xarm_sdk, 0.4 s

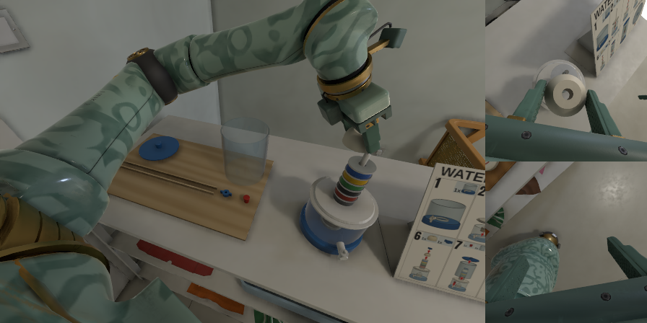R 296 -385 737, 0 0 -100, -13 -99 0, 110. L 528 53 1122, 41 -38 -83, -68 -74 0, 55. Base. Head 36 42. Camera 150 50 1335, 60 44 -67, 59 -81 0
right.set_servo_cartesian([296.1, -385.4, 736.8, 179.7, 0.1, -7.7])
right.set_gripper_position(850)
left.set_servo_cartesian([528.4, 52.5, 1122.2, 179.9, -34.2, -42.5])
left.set_gripper_position(424)
base.move(0.0, 0.0, 0.0)
head.move(36.2, 42.3)

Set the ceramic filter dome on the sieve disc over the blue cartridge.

right.set_servo_cartesian([296.5, -385.9, 736.3, 179.8, 0.2, -7.7])
left.set_servo_cartesian([556.9, 27.7, 1115.0, 180.3, -34.5, -42.8])
left.set_gripper_position(346)
head.move(36.1, 42.4)
